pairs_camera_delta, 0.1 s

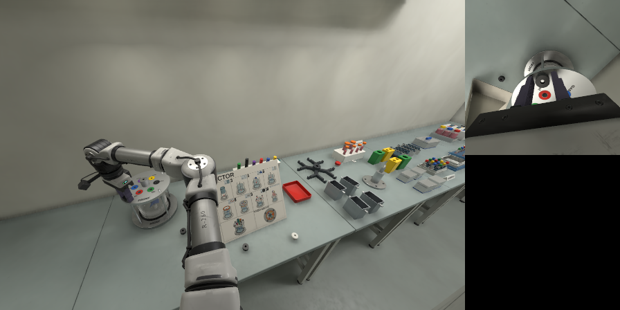R -436 172 638, 0 83 56, -90 -24 36, 35. Base. Camera 698, 0 -83 -56

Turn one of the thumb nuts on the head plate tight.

position x=+0 y=+0 z=+0 rotation rx=-0.5 ry=-23.2 rz=-15.6 | base forward=+0 left=+0 turn_left=+0.0
